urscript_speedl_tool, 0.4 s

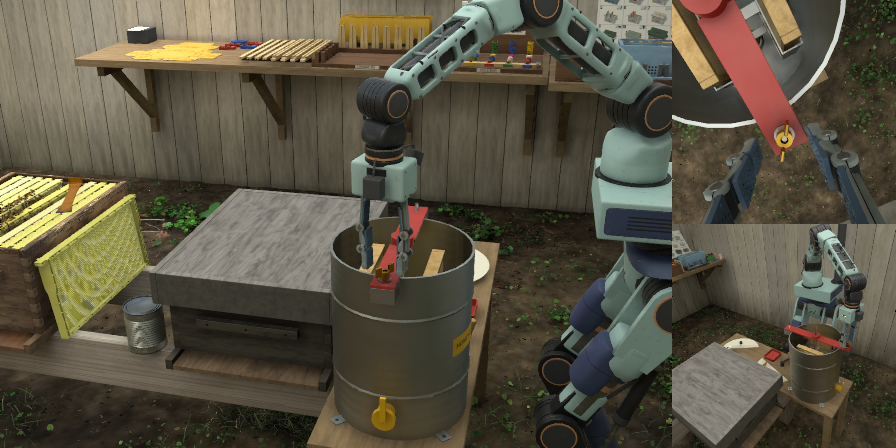R 72 591 1197, 1 100 -1, 88 -1 -47, 52. Base. Camera 1000, -1 40 92, 100 2 0

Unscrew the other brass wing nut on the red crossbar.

speedl(in_tool([0.002, -0.002, 0.002, 0.01, -0.01, 2.25]), a=5)
rq_move(159)
set_base([0.000, 0.000, 0.000])
